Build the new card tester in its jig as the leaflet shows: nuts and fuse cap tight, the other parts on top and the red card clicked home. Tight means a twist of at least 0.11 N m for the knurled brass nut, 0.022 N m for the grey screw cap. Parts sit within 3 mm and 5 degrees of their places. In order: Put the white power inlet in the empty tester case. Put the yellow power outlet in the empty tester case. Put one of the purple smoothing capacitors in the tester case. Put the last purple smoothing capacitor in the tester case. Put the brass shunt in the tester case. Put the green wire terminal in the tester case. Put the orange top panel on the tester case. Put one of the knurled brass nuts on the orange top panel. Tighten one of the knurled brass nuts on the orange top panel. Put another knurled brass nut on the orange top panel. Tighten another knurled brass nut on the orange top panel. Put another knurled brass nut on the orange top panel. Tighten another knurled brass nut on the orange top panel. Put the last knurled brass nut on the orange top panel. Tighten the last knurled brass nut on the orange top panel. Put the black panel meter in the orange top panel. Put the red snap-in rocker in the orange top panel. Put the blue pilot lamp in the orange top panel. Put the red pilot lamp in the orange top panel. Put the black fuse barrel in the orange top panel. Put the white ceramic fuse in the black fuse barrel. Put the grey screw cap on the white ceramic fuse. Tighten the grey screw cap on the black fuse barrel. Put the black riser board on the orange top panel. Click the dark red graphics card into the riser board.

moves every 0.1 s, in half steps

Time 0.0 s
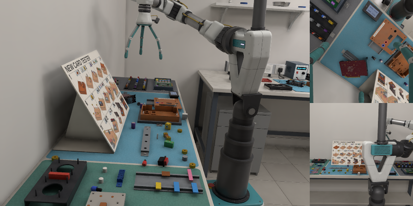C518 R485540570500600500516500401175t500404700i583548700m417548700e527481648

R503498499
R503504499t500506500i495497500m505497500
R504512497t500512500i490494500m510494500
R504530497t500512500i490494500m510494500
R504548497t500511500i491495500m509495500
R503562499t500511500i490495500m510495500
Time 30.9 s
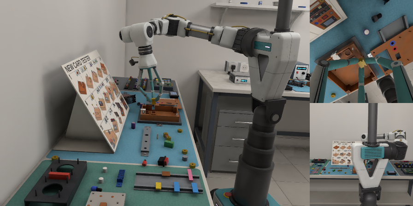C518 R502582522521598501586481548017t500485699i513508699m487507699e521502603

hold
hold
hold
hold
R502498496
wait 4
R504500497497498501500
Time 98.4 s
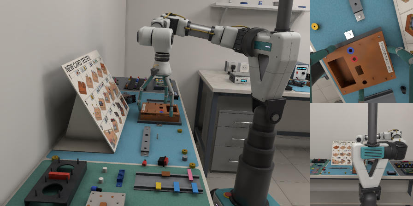C518 R508587506500600499438500578146t500421700i566540701m430541700e518501594

Rt498509501
Rt498509502
Rt498509502
Rt498509502
Rt498509501
Rt498509501
Rt498509501
Rt499507501i494498501m512491502
Rt500502500i498499500m504497501
Rt500499500i501500500m499500500
Rt500499500i501501500m499501500
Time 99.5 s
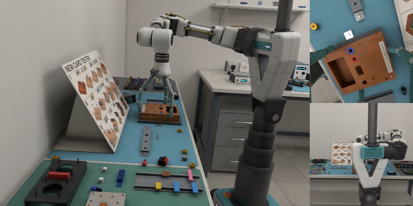C518 R508588506500600499438500578149t500419700i567540701m428542700e518502594

Rt500498500i501501500m499501500
Rt500498500i502501500m498501500
Rt500497500i503502500m498501500
Ri503502500
Rt500498500i504501499
Rt500498500i504500499
R503496499i503500499
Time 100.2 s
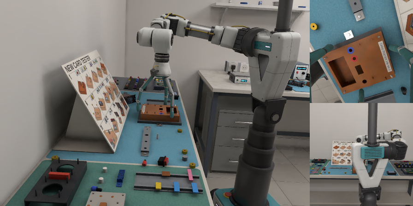C518 R508588506500600499438500578158t500415700i573543700m425543699e518502594

R503486499
R503474499i501501500
R504464497
R504464497
R504474497
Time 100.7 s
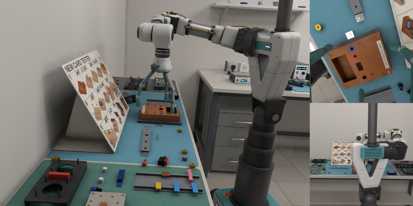C518 R508582506500600499438500578160t500414700i575544700m425543699e518500594

hold
hold
hold
R503484495500494500500t500502500i498499500m502498500
R506470492500486500500t500508500i493496500m507496500
R512468481500470500500t500512500i490494500m510494500
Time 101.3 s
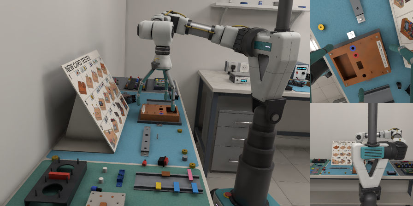C518 R508580506500600499437501577157t500415700i574543700m427542700e518498594

R519478472502452501500t500511500i491494500m510494500e497486476
R527490458502430501500t500511500i490494500m510494500
R534498448502410501500t500511500i490494500m510494500
R539502442500398500500t500511500i490494500m510494500
R541504438500390500500t500511500i490494500m511494500
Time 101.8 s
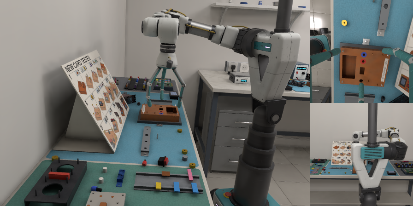C518 R514577497500600500406500534115t500436700i556532700m445532699e517497585

R540506437500388500500t500511500i490494500m511494500
R540506435500386500500t500511500i490494500m511494500e492514442
R542506436500388500500t500512500i490494500m510494500e495510441
R542506436500388500500t500512500i490494500m510494500
R541504438500390500500t500512500i490494500m510494500
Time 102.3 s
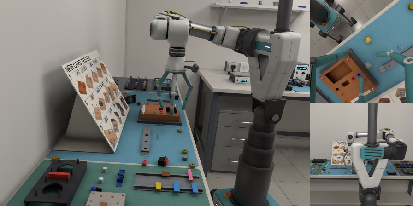C518 R522579484500600500412500453078t500455700i540523700m461522699e515500572

R539504439500394500500t500512500i489494500m510494500
R534506448500408500500t500512500i489494500m510494500
R528510458500424500500t500512500i489494500m510494500
R519518472499448502500t500513500i489494500m510494500
R514524482499466502500t500506500i490494500m510494500
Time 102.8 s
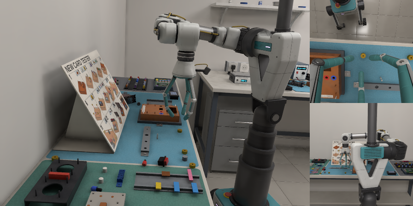C518 R528581473500600500458500409040t500475700i524514700m477513699e515503561

R507520490t500505499i494497499m506497499
Rt500503500i498499500m501500500
R504502497500498500500t500502499i498499499m502499499
Rt500505499i493496498m507496498
Rt500501500i499499500m501499500
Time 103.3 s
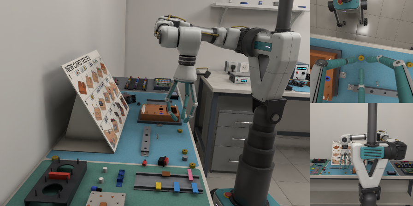C518 R529584472500600500465500406027t500480699i517510699m483510699e515505560

Rt500505499i496497499m504498499
Rt500498501i503502502m497502502
Ri502501501m498501501
Rt500497501
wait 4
R501500498
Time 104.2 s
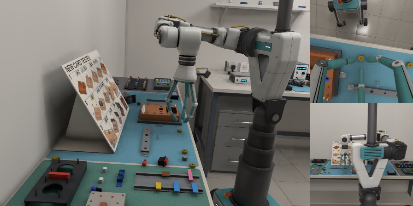C518 R529584472500600500465500406025t500481699i516509700m484509699e515505560

R501510498
R501524498
R503536499
R503542499
R503540499
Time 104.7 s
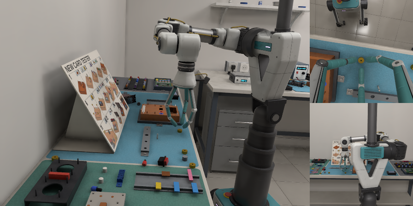C518 R529590472500600500465500406025t500481699i516509700m484509699e515508560

R503534499
R503526499
R503518499
hold
R501502498
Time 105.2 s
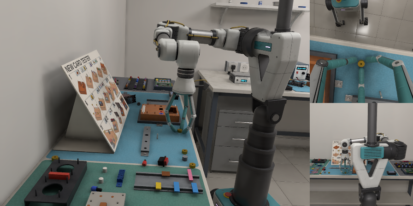C518 R529595472500600500465500406025t500481699i516509700m484509699e515511559

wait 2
Rt500505500i495498500m504498500
hold
Rt500505500i495497500m504498500
Ri498498499
Rt500506498i493495497m507496497
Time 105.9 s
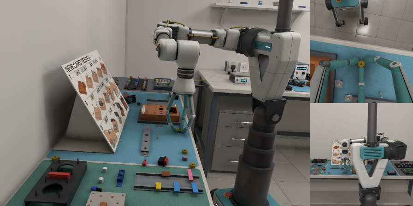C518 R529595472500600500465500406015t500486700i512507700m487508699e515511559

Rt500505498i494496498m506496498
R503496499i495498499
R503492499i494498499
R503486499i494497498
R503480499m506496498e500486504
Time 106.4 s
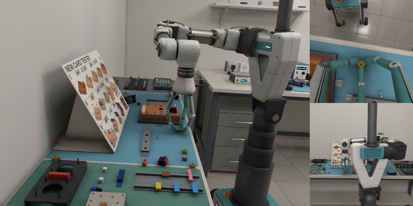C518 R529594472500600500465500406013t500487699i511507699m488507699e515511559

R503476499e501484503
R503478499e500488504
R504484497e500496500
Re500498500
hold
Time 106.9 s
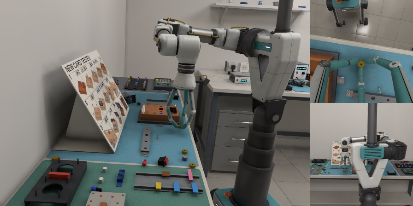C518 R529591472500600500465500406013t500487699i510506699m488507699e515508559

R501498498
hold
hold
hold
R502486505
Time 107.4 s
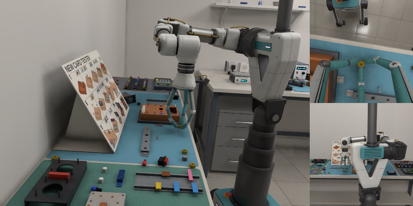C518 R529591472500600500465500406013t500487699i510506699m488507699e515508559

R501474512
R496464529500498500500
R494464546
R488464566501496498500
R486464578501496498500
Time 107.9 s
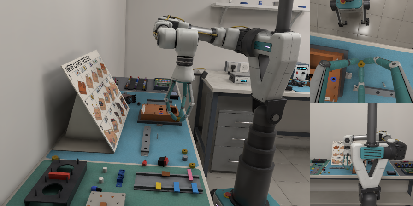C518 R527585480500600500466500406013t500487699i510506699m488507699e514505567

R485468576501494498500
R488478566501496498500
R494494546501496498500
R497508528
R501512512
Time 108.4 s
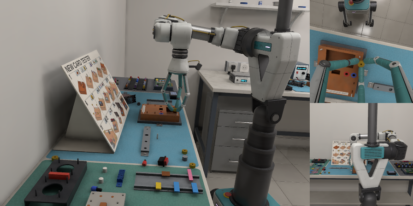C518 R525581493501600500469500405013t500487699i510506699m488507699e515504581

hold
Rm507497497
hold
hold
R504498497
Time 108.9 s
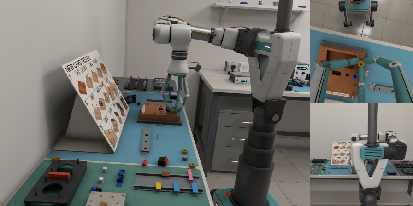C518 R525582493501600500469500405013t500487699i511506699m489507699e515505581

R507500499
R512500499
R515502501
R515502501
R512502502
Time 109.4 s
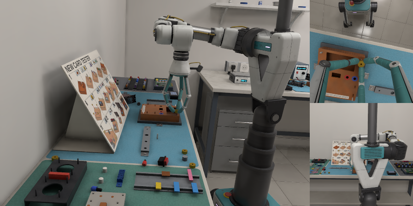C518 R526583494501600500469500405013t500487699i511506699m489507699e515505581

R507502499
R503502499
R501502498
hold
R502500496
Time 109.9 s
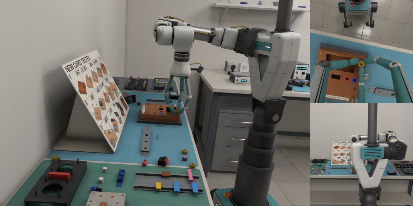C518 R527584494501600500469500405013t500487699i511506699m489507699e515505581

hold
R505500498
Ri494498498
hold
R504498502
